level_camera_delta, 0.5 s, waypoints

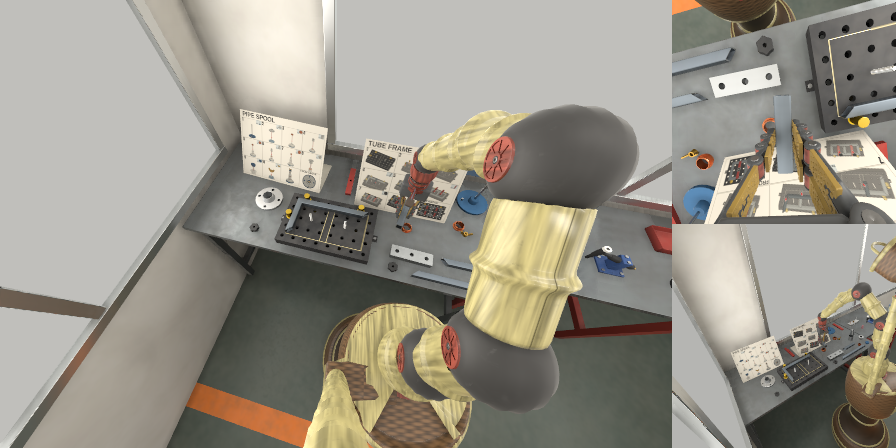R 264 733 462, 1 100 -1, -91 2 42, 24. Base. Camera 891, 0 87 49, 100 0 0

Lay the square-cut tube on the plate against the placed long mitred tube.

R287502508500480501488 B500500500
